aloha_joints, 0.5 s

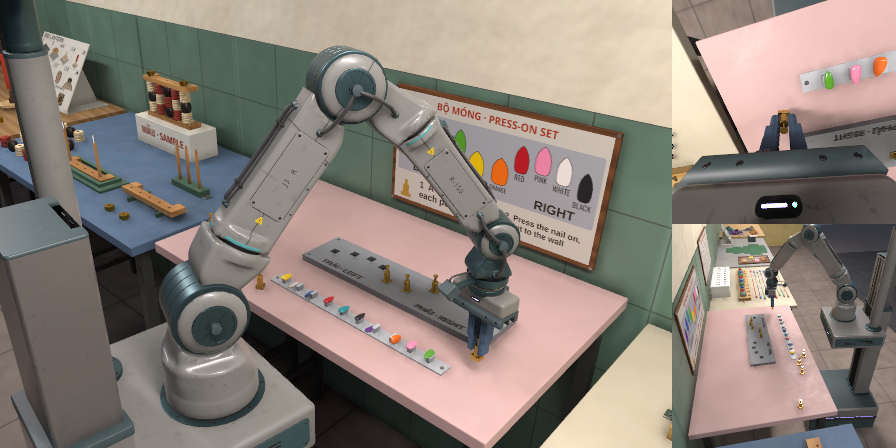R joints 14 31 -12 112 9 38 -30, 489 -184 883, 0 0 -100, 2 100 0, 12. Torso joints 500. Base. Camera -279 -731 1581, 56 69 -45, 78 -63 1
[0.239, 0.534, -0.202, 1.958, 0.156, 0.666, -0.516, 0.11, 0.500, 0.000, 0.000, 0.000]

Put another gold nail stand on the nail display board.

[0.091, 0.658, -0.177, 1.701, 0.152, 0.800, -0.435, 0.00, 0.501, 0.000, 0.000, 0.000]
